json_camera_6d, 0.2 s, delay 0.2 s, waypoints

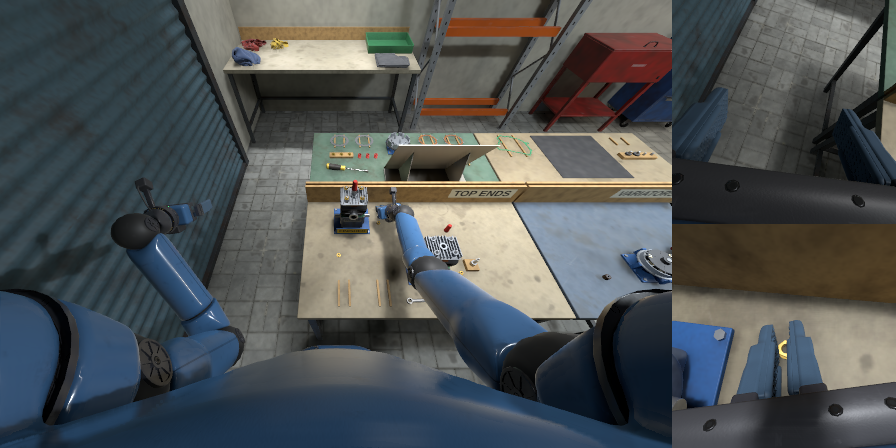R 205 -72 1049, -21 -18 96, 96 -24 16, 12. L -438 -51 672, -12 -30 95, 99 -13 8, 94. Base. Head 0 56. Camera 852, 0 -56 -83
{"right": {"position": [0.205, -0.072, 1.049], "rotation": [-0.201, -0.955, -0.218, 0.957, -0.239, 0.165], "gripper": 0.012}, "left": {"position": [-0.438, -0.051, 0.672], "rotation": [-0.101, -0.945, -0.311, 0.988, -0.133, 0.085], "gripper": 0.094}, "base": [0.000, 0.000, 0.000], "head": [0.000, 0.977]}

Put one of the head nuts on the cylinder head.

{"right": {"position": [0.219, -0.086, 0.989], "rotation": [-0.200, -0.954, -0.221, 0.957, -0.239, 0.163], "gripper": 0.009}, "left": {"position": [-0.437, -0.051, 0.672], "rotation": [-0.101, -0.945, -0.311, 0.988, -0.133, 0.085], "gripper": 0.094}, "base": [-0.001, 0.000, 0.000], "head": [-0.001, 0.976]}
